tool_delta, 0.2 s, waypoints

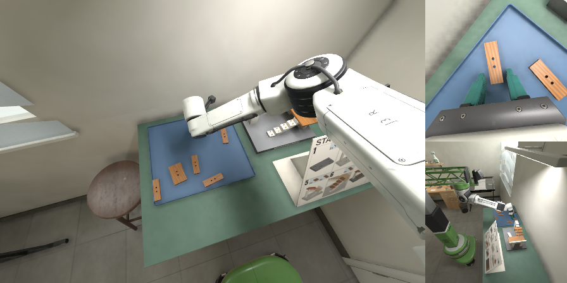R -28 590 433, 16 91 38, 92 0 -40, 42. Base. Head -17 60. Camera 612, 0 87 50, 100 0 0

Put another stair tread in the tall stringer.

R499500500500500500474
